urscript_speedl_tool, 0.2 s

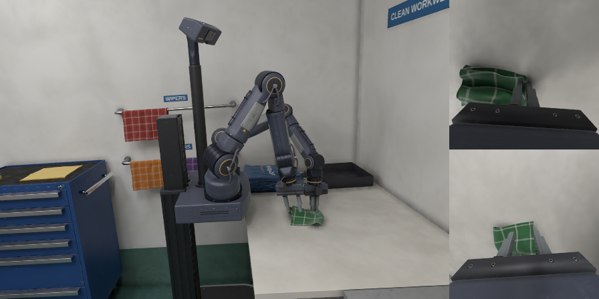R 258 542 1176, 16 99 2, -91 14 39, 40. L 378 605 1296, -3 100 -9, 98 5 21, 8. Base. Camera 1420, -1 22 98, 100 7 0

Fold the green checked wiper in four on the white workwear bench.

speedl(in_tool([-0.012, -0.115, 0.006, -0.28, -0.05, 0.07]), a=5) # right
rq_move(160) # right
speedl(in_tool([0.000, 0.000, 0.000, 0.00, 0.00, 0.00]), a=5) # left
rq_move(245) # left
set_base([0.000, 0.000, 0.00])
